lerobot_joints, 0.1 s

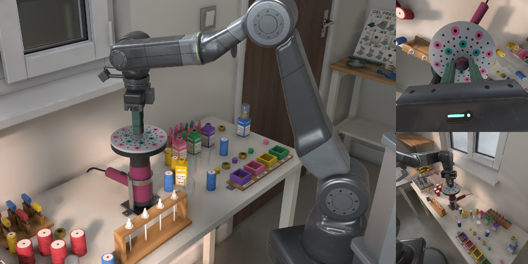R joints -58 35 66 0 79 168, 406 433 263, 0 0 -100, 94 -34 0, 27. Torso joints 424. Base. Camera -715 583 831, 85 -24 -46, -26 -96 2
{"j1.pos": -58.0, "j2.pos": 34.9, "j3.pos": 66.2, "j4.pos": 0.2, "j5.pos": 79.0, "j6.pos": 167.9, "grip.pos": 25, "t1.pos": 424.0, "forward.pos": 0.0, "left.pos": 0.0, "turn_left.pos": 0.0}

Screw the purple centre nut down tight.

{"j1.pos": -58.1, "j2.pos": 34.8, "j3.pos": 66.2, "j4.pos": 0.2, "j5.pos": 79.1, "j6.pos": 167.8, "grip.pos": 38, "t1.pos": 424.0, "forward.pos": -0.1, "left.pos": 0.0, "turn_left.pos": 0.0}
